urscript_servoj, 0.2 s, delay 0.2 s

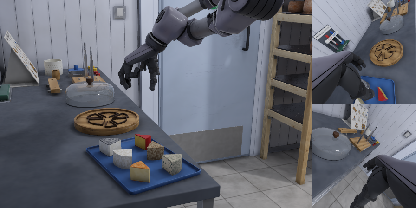R joints 53 -22 8 137 32 -136, 617 82 148, 0 0 -100, 100 0 0, 96, tips 15 -12 123, 26 105 124, 5 106 125, -16 106 122, -40 102 103. L joints -49 21 126 -19 -53 62, 217 385 202, 0 -1 -100, -82 -57 1, 66, tips 15 -6 124, 24 -87 126, 5 -87 125, -11 -40 67, -27 -37 60. Torso joints 762. Base. Camera -706 953 466, 79 -54 -29, -56 -83 0
servoj([0.9176, -0.3843, 0.1384, 2.3954, 0.5599, -2.3684]) # right
rq_move(0) # right
set_thumb([0.015, -0.012, 0.123]) # right
set_index([0.026, 0.105, 0.124]) # right
set_middle([0.005, 0.106, 0.125]) # right
set_ring([-0.016, 0.106, 0.122]) # right
set_little([-0.040, 0.102, 0.103]) # right
servoj([-0.8565, 0.3671, 2.1977, -0.3283, -0.9268, 1.0872]) # left
rq_move(79) # left
set_thumb([0.015, -0.006, 0.124]) # left
set_index([0.024, -0.087, 0.126]) # left
set_middle([0.005, -0.087, 0.125]) # left
set_ring([-0.011, -0.040, 0.067]) # left
set_little([-0.027, -0.037, 0.060]) # left
set_torso([0.762])
set_base([0.000, 0.000, 0.0000])

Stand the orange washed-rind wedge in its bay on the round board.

servoj([0.9180, -0.3841, 0.1382, 2.3936, 0.5597, -2.3671]) # right
servoj([-0.9597, 0.3813, 2.0127, -0.5005, -1.0475, 1.7961]) # left
rq_move(127) # left
set_thumb([0.015, -0.021, 0.123]) # left
set_index([0.024, -0.080, 0.125]) # left
set_middle([0.005, -0.079, 0.124]) # left
set_ring([-0.011, -0.040, 0.065]) # left
set_little([-0.027, -0.038, 0.058]) # left
set_base([0.000, 0.000, -0.0001])
